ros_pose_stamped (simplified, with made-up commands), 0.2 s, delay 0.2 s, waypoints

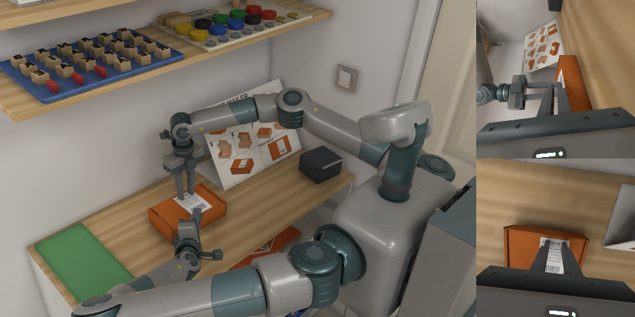R 699 97 74, 0 0 -100, -3 -100 0, 30. L 576 146 90, 67 -73 -15, -21 1 -98, 8. Base. Camera -282 811 1055, 59 -57 -57, -69 -73 2
right_pose: {position: {x: 0.6987, y: 0.0971, z: 0.0740}, orientation: {x: 1.000, y: -0.017, z: 0.002, w: 0.000}}
right_gripper: {position: 0.0300}
left_pose: {position: {x: 0.5761, y: 0.1461, z: 0.0903}, orientation: {x: -0.329, y: 0.684, z: -0.623, w: 0.190}}
left_gripper: {position: 0.0084}
base: {forward: 0.0000, left: 0.0000, turn_left: 0.000}

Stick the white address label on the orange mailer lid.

right_pose: {position: {x: 0.6832, y: 0.0977, z: 0.0796}, orientation: {x: 1.000, y: -0.017, z: -0.001, w: -0.003}}
right_gripper: {position: 0.0302}
left_pose: {position: {x: 0.5668, y: 0.2064, z: 0.1261}, orientation: {x: -0.405, y: 0.708, z: -0.570, w: 0.097}}
left_gripper: {position: 0.0433}
base: {forward: 0.0001, left: -0.0002, turn_left: 0.000}
